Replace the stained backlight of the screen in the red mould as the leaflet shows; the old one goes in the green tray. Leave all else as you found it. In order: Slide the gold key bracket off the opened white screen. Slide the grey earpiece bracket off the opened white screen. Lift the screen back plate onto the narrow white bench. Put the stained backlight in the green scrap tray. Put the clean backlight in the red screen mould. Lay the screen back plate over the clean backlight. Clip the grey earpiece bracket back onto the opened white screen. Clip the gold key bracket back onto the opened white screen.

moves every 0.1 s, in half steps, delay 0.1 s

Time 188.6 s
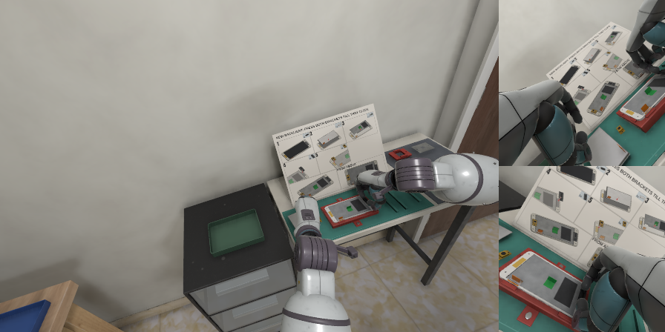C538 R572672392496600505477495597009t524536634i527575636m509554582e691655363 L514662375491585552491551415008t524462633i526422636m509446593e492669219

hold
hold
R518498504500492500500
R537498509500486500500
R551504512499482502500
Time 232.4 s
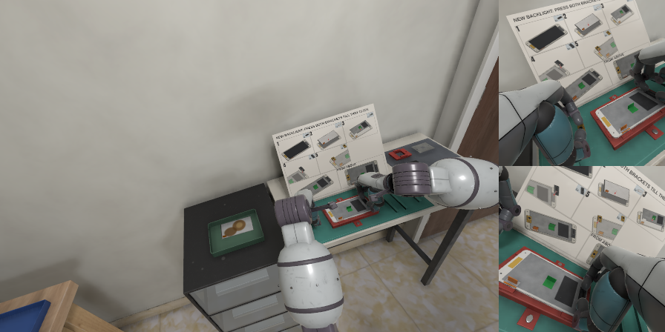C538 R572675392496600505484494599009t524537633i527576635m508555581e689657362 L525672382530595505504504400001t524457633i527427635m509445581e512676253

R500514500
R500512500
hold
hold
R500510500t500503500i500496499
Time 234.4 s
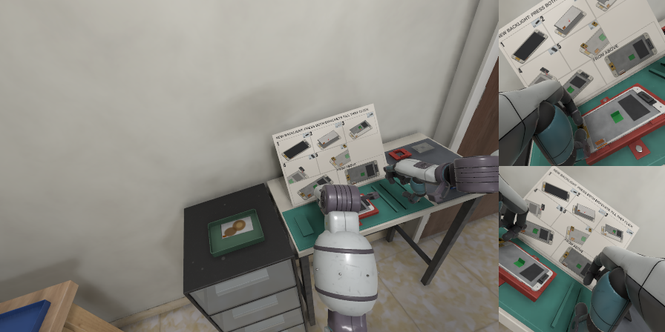C538 R597659388492597525469474591022t523529633i526588635m508554592e720641359 L539673385504600506519505402001t524457633i527427635m509445581e518678258

R516494497i499500500
R504498501
hold
R500500500 L500500500
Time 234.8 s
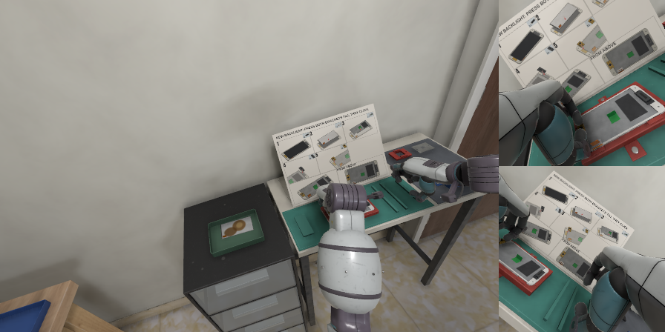C538 R600658387492596526466473590022t524529633i525588635m508554592e728636357 L540674385502600505520504402001t524457633i527427635m509445581e519678259

hold
L500502500500494500500
L498506499500490500500
L501508498500490500500
L501510498499494502500
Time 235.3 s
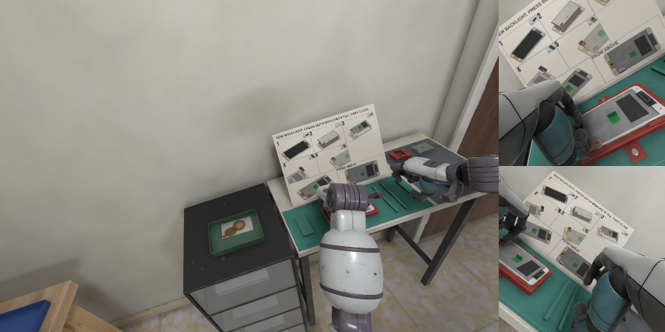C538 R600658387492596526466473590022t524529633i525588635m508554592e728636357 L540675385502600505523504403001t524457633i527427635m509445581e520678260

L500512500
L498516499
L498520499
L498524499
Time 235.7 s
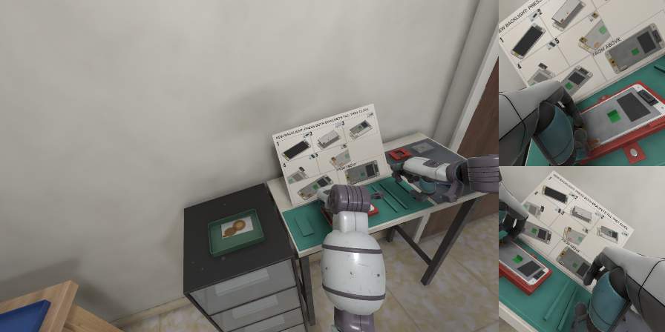C538 R600658387492596526466473590022t524529633i525588635m508554592e728636357 L540676385501600505526505404001t524457632i527427635m509445581e521679259

L498520499
L500514500
L500512500
hold
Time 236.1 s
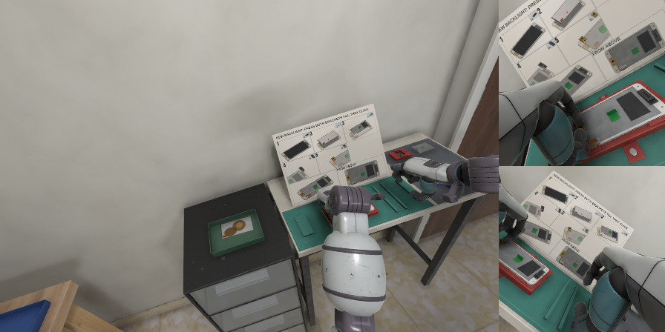C538 R600658387492596526466473590022t524529633i525588635m508554592e728636357 L540677385501600505526505404001t524457632i527427634m509445581e521679259

hold
L498510499i500503500
L498506499t500499500i500501500
L498504499t500501500i500499500
hold
L500502500t500502500
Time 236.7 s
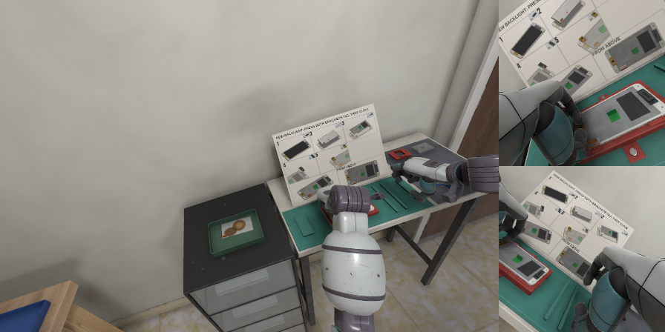C538 R600658387492596526466473590022t524529633i525588635m508554592e728636357 L540677385501600505526504404001t524457632i527427634m509445581e521679259

L500496500t500502500i500498500
L498484499t500504500i499496500
L497470497504500501500t500507501i499492500m500501504
L486464486511504504500t500507501i499492501m500500507
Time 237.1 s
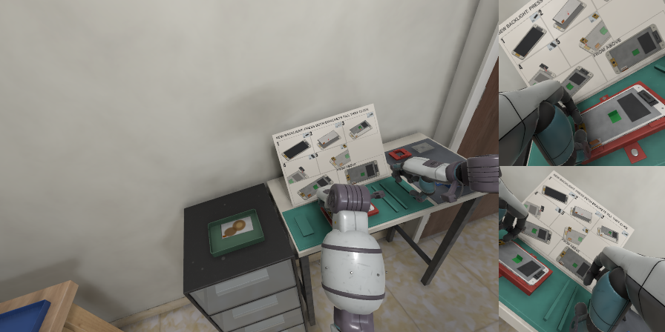C538 R600658387492596526466473590022t524529633i525588635m508554592e728636357 L539675384501600505526505404006t524460632i527424634m509445581e521679259

L471464475521510506500m500501509
L463468468527512508500t500503501m500500507
L462474465531512509500m500500505
L462476465531514509500
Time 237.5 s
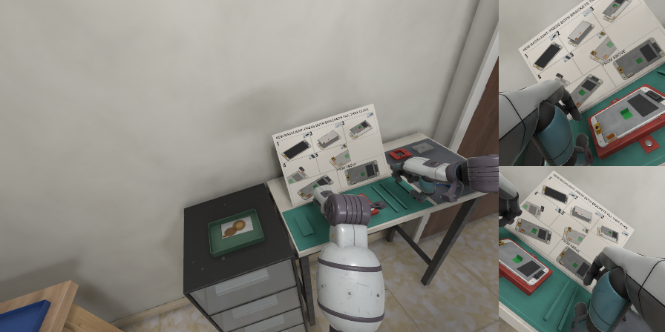C538 R600658387492596526466473590022t524529633i525588635m508554592e728636357 L533667380496598521519521404015t524467633i526417635m509446590e516680251

L462478465531514509500
L461480467528512510500m500500501
L464482470526512509500
L472484477521510506500
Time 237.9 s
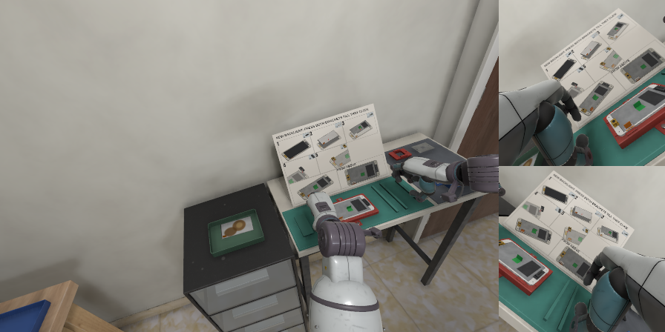C538 R600658387492596526466473590022t524529633i525588635m508554592e728636357 L525662374492591542508542410016t524467633i526417635m509446592e510681232

L482490485516506503500
L492498493
L499500497
hold
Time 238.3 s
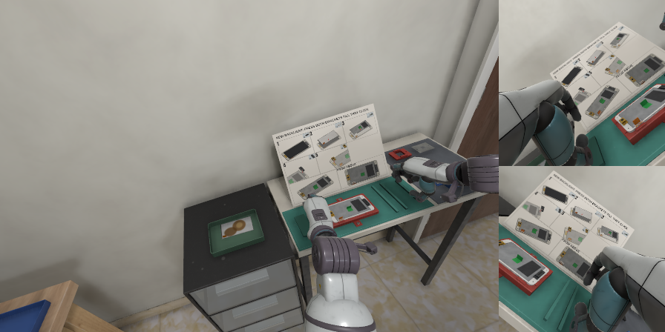C538 R600658387492596526466473590022t524529633i525588635m508554592e728636357 L521660371492586550503551414016t524467633i526417635m509446593e507681222

hold
hold
hold
hold
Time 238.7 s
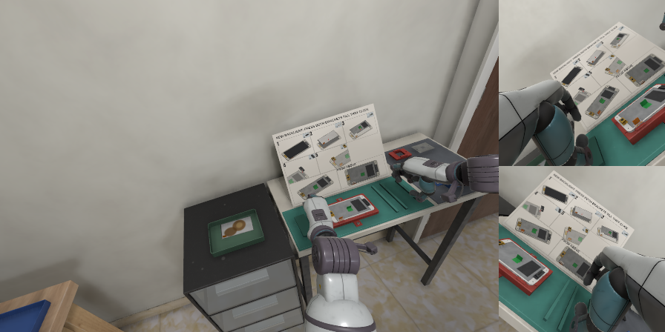C538 R600658387492596526466473590022t524529633i525588635m508554592e728636357 L521660371492586550504551414016t524467633i526417635m509446593e507681222

hold
hold
hold
hold
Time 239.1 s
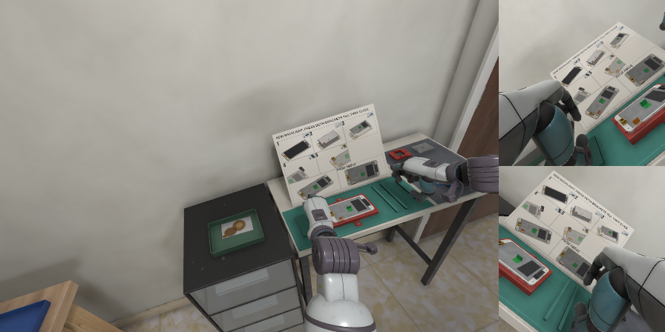C538 R600658387492596526466473590022t524529633i525588635m508554592e728636357 L521660371492586550504551414016t524467633i526417635m509446593e507681222

done
